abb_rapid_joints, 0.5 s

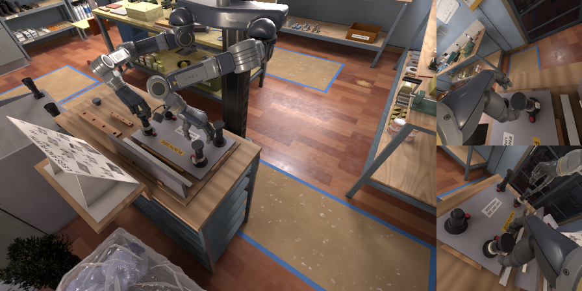R joints 45 82 -73 74 109 -85 -58, 523 -173 1004, 0 0 -100, 6 100 0, 60, tips 15 9 124, 24 84 126, 7 84 125, -10 41 66, -21 39 60. L joints 4 107 -115 48 99 -115 144, 564 163 1032, 0 0 -100, 33 -94 0, 59, tips 15 -10 124, 24 -83 126, 6 -84 125, -10 -41 66, -21 -39 59. Torso joints 562. Base. Camera 1001 509 1605, -57 -34 -75, -48 88 -4
T_ROB_R: MoveAbsJ [44.6,82.2,-72.7,73.9,108.8,-84.6,-57.7], vmax, fine, tool0;
T_ROB_R: g_MoveTo 59.7;
T_ROB_R: Set_thumb [15.2,9.2,124.3];
T_ROB_R: Set_index [24.1,84.1,125.7];
T_ROB_R: Set_middle [6.7,83.8,125.5];
T_ROB_R: Set_ring [-9.7,40.7,65.5];
T_ROB_R: Set_little [-21.4,38.6,59.9];
T_ROB_L: MoveAbsJ [4.5,107.5,-114.9,48.1,98.7,-115.3,144.0], vmax, fine, tool0;
T_ROB_L: g_MoveTo 58.6;
T_ROB_L: Set_thumb [15.2,-10.1,124.3];
T_ROB_L: Set_index [23.8,-83.3,125.6];
T_ROB_L: Set_middle [5.8,-84.3,125.3];
T_ROB_L: Set_ring [-9.6,-40.7,66.1];
T_ROB_L: Set_little [-20.8,-39.5,59.5];
Set_torso [561.7];
Set_base [0.0,0.0,0.0];

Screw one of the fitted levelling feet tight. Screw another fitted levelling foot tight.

T_ROB_R: MoveAbsJ [25.1,89.2,-79.3,46.5,116.2,-113.3,-110.7], vmax, fine, tool0;
T_ROB_R: g_MoveTo 60.2;
T_ROB_R: Set_thumb [15.3,9.3,124.3];
T_ROB_R: Set_index [24.1,84.3,125.7];
T_ROB_R: Set_middle [6.7,83.9,125.5];
T_ROB_R: Set_ring [-9.8,40.7,65.6];
T_ROB_R: Set_little [-21.2,38.6,59.9];
T_ROB_L: MoveAbsJ [2.6,107.5,-117.5,45.7,101.3,-115.1,145.5], vmax, fine, tool0;
T_ROB_L: g_MoveTo 59.1;
T_ROB_L: Set_thumb [15.3,-9.8,124.3];
T_ROB_L: Set_index [23.8,-82.8,125.6];
T_ROB_L: Set_middle [5.9,-84.4,125.3];
T_ROB_L: Set_ring [-9.8,-40.2,66.3];
T_ROB_L: Set_little [-20.6,-38.8,59.2];
Set_base [0.1,0.0,0.0];
